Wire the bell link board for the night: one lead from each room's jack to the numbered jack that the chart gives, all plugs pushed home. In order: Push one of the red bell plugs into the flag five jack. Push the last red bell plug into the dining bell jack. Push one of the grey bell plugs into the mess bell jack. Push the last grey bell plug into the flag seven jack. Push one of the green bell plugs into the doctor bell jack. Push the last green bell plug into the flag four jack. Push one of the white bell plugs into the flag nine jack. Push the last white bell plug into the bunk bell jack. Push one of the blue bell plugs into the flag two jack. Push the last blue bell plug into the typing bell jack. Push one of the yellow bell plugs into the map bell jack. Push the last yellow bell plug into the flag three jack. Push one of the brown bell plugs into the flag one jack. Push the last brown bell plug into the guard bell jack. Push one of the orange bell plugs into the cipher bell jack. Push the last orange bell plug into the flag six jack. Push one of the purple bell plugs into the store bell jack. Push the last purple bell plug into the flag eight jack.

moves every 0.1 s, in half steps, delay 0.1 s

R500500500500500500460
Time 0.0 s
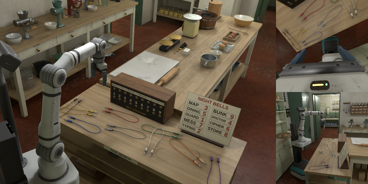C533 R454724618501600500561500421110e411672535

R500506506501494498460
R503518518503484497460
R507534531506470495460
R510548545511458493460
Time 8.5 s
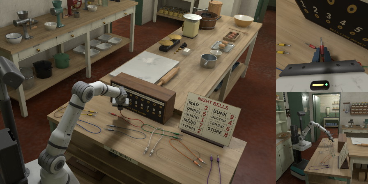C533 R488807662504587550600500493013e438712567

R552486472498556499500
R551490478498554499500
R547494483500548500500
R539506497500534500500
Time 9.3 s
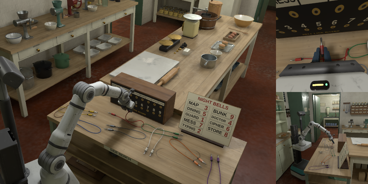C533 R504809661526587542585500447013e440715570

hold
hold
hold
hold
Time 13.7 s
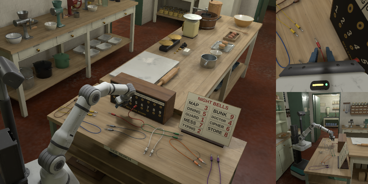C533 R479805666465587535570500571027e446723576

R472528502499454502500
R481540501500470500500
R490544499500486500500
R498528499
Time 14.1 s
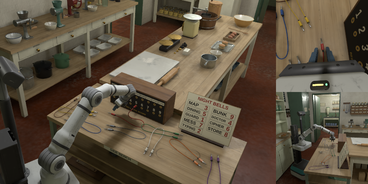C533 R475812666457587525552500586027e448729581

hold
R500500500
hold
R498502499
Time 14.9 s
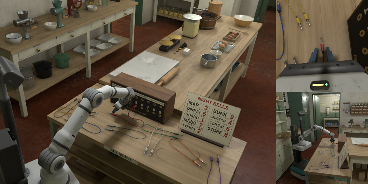C533 R474818667457587525551500586027e449731582

R493534504
R495528503
R498520501
R498512499
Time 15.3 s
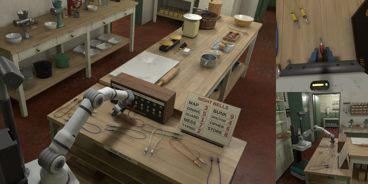C533 R473825668457587525550500587027e449735585

R498506499
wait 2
R498504499
R498502499500500500473
hold
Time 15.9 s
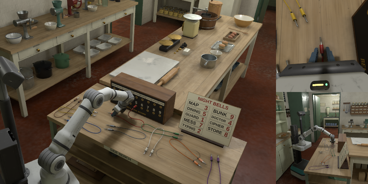C533 R473825668457587525550499587026e449734585

hold
hold
hold
hold
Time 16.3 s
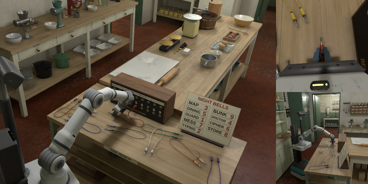C533 R473825668457587525550499587012e449734585

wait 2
R500480500
R500460500498504499500
R499448504500518500500
R498452508500534500500
R498454512500546500500
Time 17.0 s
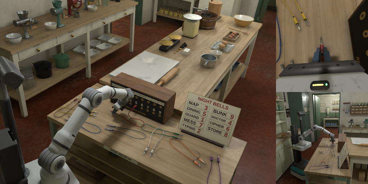C533 R473817669459587529557500582012e447729581

R496456513500552500500
R495456515500554500500
R497456516500556500500
R498456514500556500500
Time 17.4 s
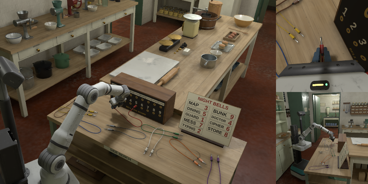C533 R472808672473587542584500555012e440719576

R498456512500556500500
R498456514498554499500
R498458514498554499500
R498458514500556500500
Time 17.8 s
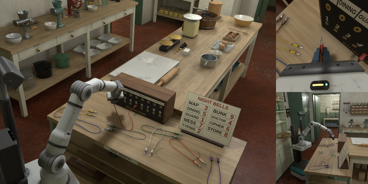C533 R472799675491587549598500517012e432712571

R498456512500556500500
R498456512500556500500
R498458514500556500500
R498462514500552500500
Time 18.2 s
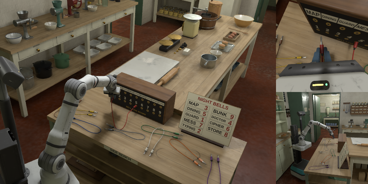C533 R471791677509587549598500482012e427710570

R500472515498546499500
R507492519500534500500
R512512522500522500500
R514526523
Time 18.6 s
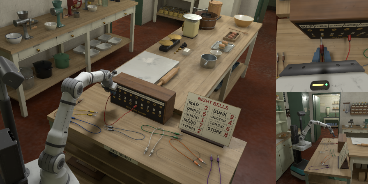C533 R472786681525587543586500450012e424711573

R512528522500504500500
R509518513
R503506505
hold
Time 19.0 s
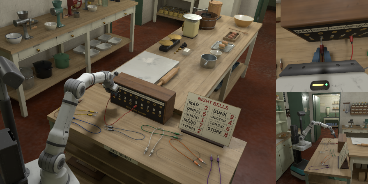C533 R474791685526587542585500447012e425714577

hold
hold
R503500505
R507498512
R510500516
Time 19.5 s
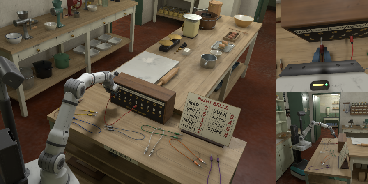C533 R474790686526587542585500447012e426715578

R510500516
R511498518
R514498523
R515500525
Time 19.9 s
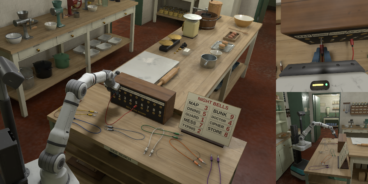C533 R477790689526587542585500447012e428718581

R517498528
R518502530
R521500534
R517502526
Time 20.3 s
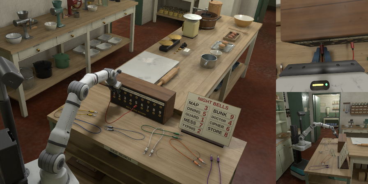C533 R479790694526587541585500447012e430723586

hold
hold
R505502510505500497515
R501500504
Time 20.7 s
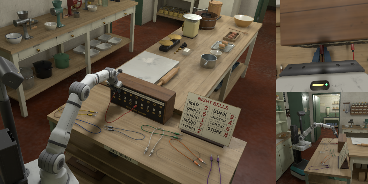C533 R480790694525588540585500447012e430724586

R501500502
R499498502
R496478493
R491458483
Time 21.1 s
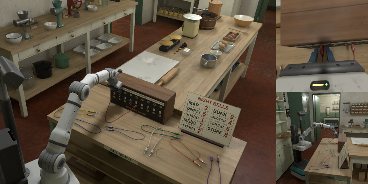C533 R480789694526587542585500447027e429722584

R477454460
R465462437500494500500
R465464421500476500500
R479472416500458500500
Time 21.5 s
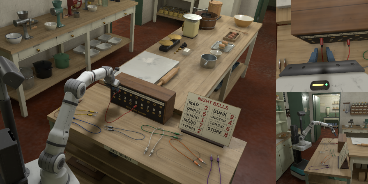C533 R474781685525587543587500450027e426714577

R494492423500448500500
R501510434500444500500
R504522439499444502500
R504528439499442502500
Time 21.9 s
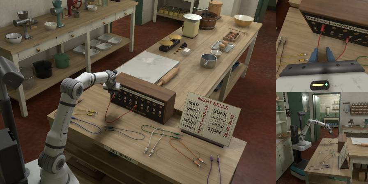C533 R473781667505587550600500490027e426704560

R504532439500442500500
R504532439500442500500
R504534439500442500500
R504536439500442500500
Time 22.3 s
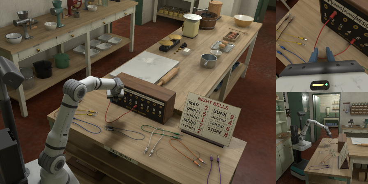C533 R474788654484587547595500532027e431704557

R502536438500442500500
R502536438500442500500
R504536437500442500500
R504536437500442500500
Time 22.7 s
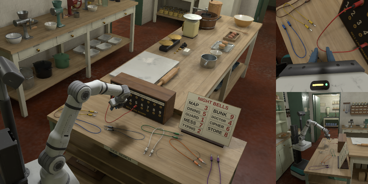C533 R474795643468587539577500564027e436706557

R504536437500442500500
R504538439500444500500
R503544440500446500500
R504548445500450500500
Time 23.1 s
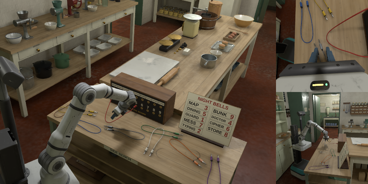C533 R476804628454587520540500592027e443710558

R503552463500466500500
R501550484498484499500
R499532496
hold
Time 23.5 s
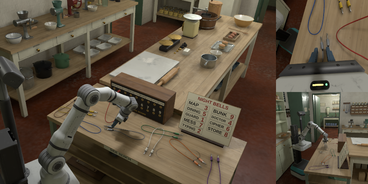C533 R476814623452587512525500597027e447714561

R500500500
hold
R500502500500500500496
R491512502500496500500
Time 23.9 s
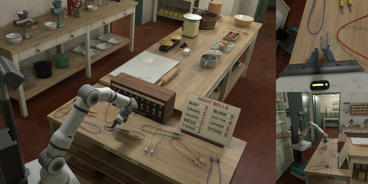C533 R476814623452587512525500597027e447714561

R481526501500494500500
R477534501500492500500
R479536502500492500500
R487534500
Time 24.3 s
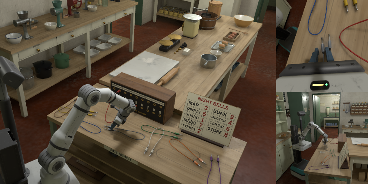C533 R472820623451587510520500598023e447715564

R496530501
R500520500
R500514500
hold
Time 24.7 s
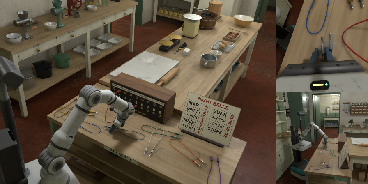C533 R471825624451587509519500598023e449717565

hold
hold
R501502498500500500477
hold
hold
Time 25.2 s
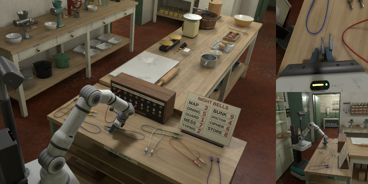C533 R471825624451587510519499598018e449717565

hold
hold
hold
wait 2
R499480502
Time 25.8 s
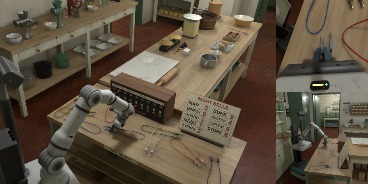C533 R471825623451587510519500598013e449717565

R501458504500504500500
R503444509500518500500
R507442517500532500500
R513440527500544500500
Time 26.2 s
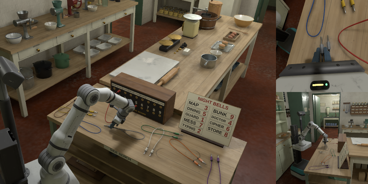C533 R472815626453587515531500595013e445713561

R516436532500552500500
R515436534499556502500
R515436534499556502500
R515438534500556500500
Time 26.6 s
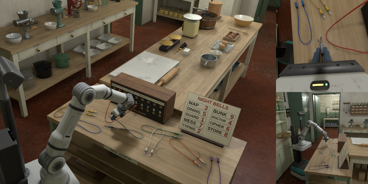C533 R475803632460587530561500579013e441708557

R517438534501556498500
R517440534500556500500
R518444537500556500500
R518448539500556500500
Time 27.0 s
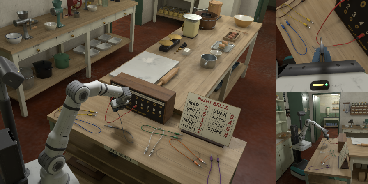C533 R479789640478587545590500543013e433702551

R520454539500556500500
R521460542500556500500
R522470544500556500500
R523480549500556500500
